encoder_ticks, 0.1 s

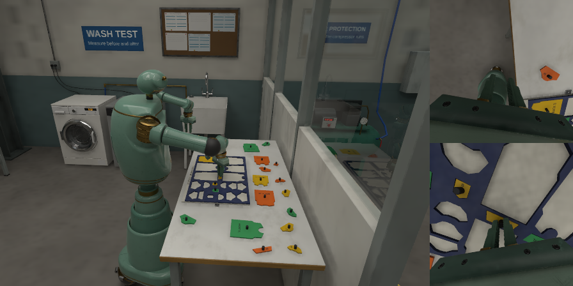R joints 85 21 -104 94 103 -86 74, 448 -70 22, 0 0 -100, -45 89 0, 11. L joints 83 100 -90 128 112 -94 -67, 291 447 125, 0 1 -100, 82 -57 -1, 26. Torso joints 365. Base. Camera 175 -1469 827, 15 91 -39, 99 -16 1
3011,2289,862,3112,3218,1070,2887,11,2987,3190,1028,3508,3321,973,1280,26,365,0,0,2048

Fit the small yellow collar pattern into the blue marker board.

3011,2289,862,3112,3218,1069,2884,26,2987,3190,1028,3508,3321,973,1280,26,365,0,0,2048
